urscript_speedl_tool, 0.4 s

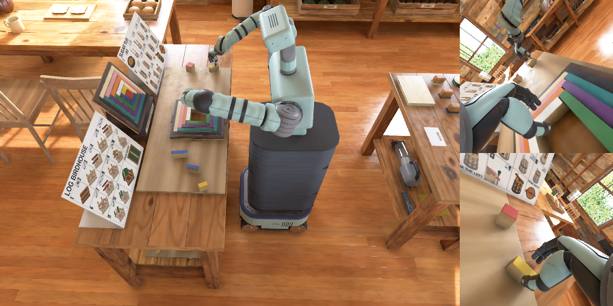R -104 1181 1544, 0 100 0, -55 0 83, 34, tips 13 16 104, 17 63 106, 4 63 105. L -173 1174 1181, 0 99 10, -2 10 -99, 35, tips 13 -17 104, 18 -64 105, 4 -64 105. Base. Camera 2048, -1 80 60, 100 1 0

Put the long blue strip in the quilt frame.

speedl(in_tool([0.000, 0.000, 0.000, 0.00, 0.00, 0.00]), a=5) # right
rq_move(147) # right
set_thumb([0.000, 0.000, 0.000]) # right
set_index([0.000, 0.000, 0.000]) # right
set_middle([0.000, 0.000, 0.000]) # right
speedl(in_tool([-0.063, 0.248, -0.036, -0.09, -0.01, -0.08]), a=5) # left
rq_move(148) # left
set_thumb([0.000, 0.000, 0.000]) # left
set_index([0.000, 0.000, 0.000]) # left
set_middle([0.000, 0.000, 0.000]) # left
set_base([0.000, 0.000, 0.000])
